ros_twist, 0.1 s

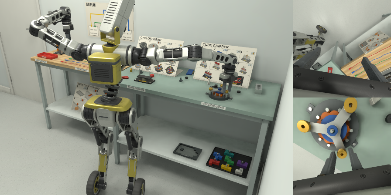R 201 -733 69, 0 0 -100, 60 -80 0, 33. L 285 425 317, 0 0 -100, 91 41 0, 110. Base. Camera -1472 -601 778, 88 22 -43, 24 -97 0

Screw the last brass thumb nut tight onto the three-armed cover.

right_twist: {linear: {x: 0.000, y: 0.000, z: 0.000}, angular: {x: 0.00, y: -0.01, z: 2.13}}
right_gripper: {position: 0.033}
left_twist: {linear: {x: 0.000, y: 0.000, z: 0.000}, angular: {x: 0.00, y: 0.00, z: 0.00}}
left_gripper: {position: 0.110}
cmd_vel: {linear: {x: 0.000, y: 0.000}, angular: {z: 0.00}}
